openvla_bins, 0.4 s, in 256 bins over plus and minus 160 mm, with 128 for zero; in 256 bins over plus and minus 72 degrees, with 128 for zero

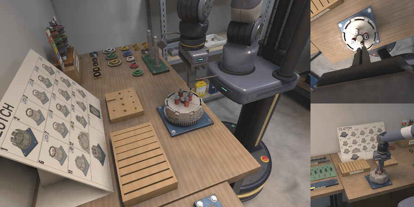R 114 -66 588, 8 78 62, -22 -59 77, 4. Base. Camera 1344, -8 -78 -63

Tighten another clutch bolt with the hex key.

128 129 129 120 57 72 1 128 128 128
